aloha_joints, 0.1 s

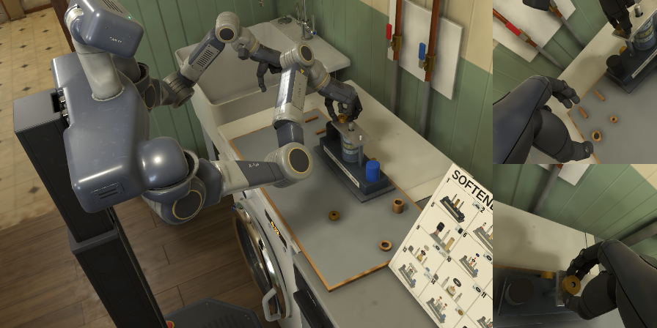R joints -17 72 -43 55 8 -101 67, 615 53 1024, 0 0 -100, 91 -42 0, 24, tips 13 28 124, 24 66 125, 6 67 125, -10 40 61, -21 40 55. L joints 53 63 -49 105 56 -98 13, 505 253 1065, 0 0 -100, -97 26 0, 60, tips 15 -9 124, 24 -84 125, 7 -85 126, -10 -40 66, -21 -40 59. Torso joints 589. Base. Camera 44 -940 1839, 20 74 -64, 92 -37 -15
[0.918, 1.099, -0.848, 1.838, 0.976, -1.702, 0.227, 0.63, 0.015, -0.009, 0.124, 0.024, -0.084, 0.125, 0.007, -0.085, 0.126, -0.010, -0.040, 0.066, -0.021, -0.040, 0.059, -0.288, 1.259, -0.754, 0.955, 0.142, -1.768, 1.176, 0.25, 0.013, 0.028, 0.124, 0.024, 0.066, 0.125, 0.006, 0.067, 0.125, -0.010, 0.040, 0.061, -0.021, 0.040, 0.055, 0.589, 0.000, 0.000, 0.000]

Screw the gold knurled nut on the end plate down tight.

[0.913, 1.102, -0.848, 1.839, 0.976, -1.704, 0.232, 0.63, 0.015, -0.009, 0.124, 0.024, -0.084, 0.125, 0.007, -0.084, 0.126, -0.010, -0.041, 0.065, -0.022, -0.040, 0.059, -0.210, 1.222, -0.762, 1.065, 0.217, -1.691, 0.987, 0.29, 0.014, 0.026, 0.124, 0.024, 0.069, 0.125, 0.006, 0.068, 0.125, -0.010, 0.040, 0.063, -0.021, 0.040, 0.056, 0.589, 0.000, 0.000, 0.000]
